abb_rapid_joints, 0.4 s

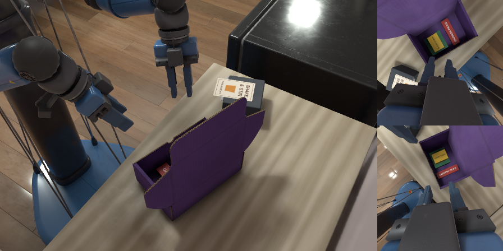R joints -17 -3 124 19 -95 -44, 441 -30 255, 30 43 -85, 90 -41 10, 40. L joints -6 -3 121 11 -98 -42, 466 133 225, 32 -23 -92, -76 -64 -11, 26. Torso joints 832. Base. Camera 904 -320 857, -43 47 -77, 75 66 -2
T_ROB_R: MoveAbsJ [-16.9,-3.1,124.4,19.3,-95.3,-44.0], vmax, fine, tool0;
T_ROB_R: g_MoveTo 39.6;
T_ROB_L: MoveAbsJ [-5.6,-2.8,121.3,11.3,-98.1,-41.9], vmax, fine, tool0;
T_ROB_L: g_MoveTo 25.6;
Set_torso [831.6];
Set_base [0.0,0.0,0.0];

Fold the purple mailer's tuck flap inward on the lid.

T_ROB_R: MoveAbsJ [-19.7,15.3,112.0,18.6,-100.2,-45.8], vmax, fine, tool0;
T_ROB_L: MoveAbsJ [8.2,18.0,97.4,27.7,-105.2,-75.1], vmax, fine, tool0;
Set_base [0.3,0.1,0.0];
